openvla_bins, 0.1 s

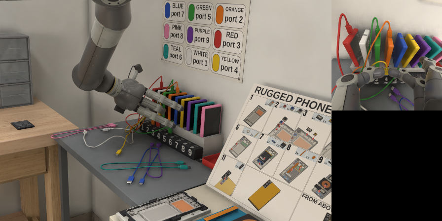R -22 0 1269, 74 39 55, 52 18 -83, 7, tips 0 -17 158, 30 95 176, 0 13 161, -30 95 176. Base. Camera 473, 4 -96 -29

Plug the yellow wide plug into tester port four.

130 129 130 130 130 126 0 128 128 128 128 128 128 128 128 128 128 128 128 128 128 128
